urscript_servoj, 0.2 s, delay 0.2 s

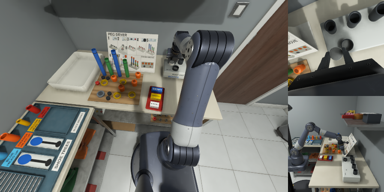R joints 6 40 65 -1 55 2, 660 -63 153, 33 -4 -94, -13 -99 0, 40. Torso joints 480. Base. Head 0 56. Camera 12 153 643, 56 0 -83, 0 -100 0
servoj([0.1025, 0.7010, 1.1397, -0.0118, 0.9584, 0.0358])
rq_move(162)
set_torso([0.480])
set_base([0.000, 0.000, 0.0000])
set_head([-0.0003, 0.9779])

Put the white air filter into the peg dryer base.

servoj([0.1795, 0.7618, 1.0785, 0.0029, 0.9509, -0.0038])
rq_move(171)
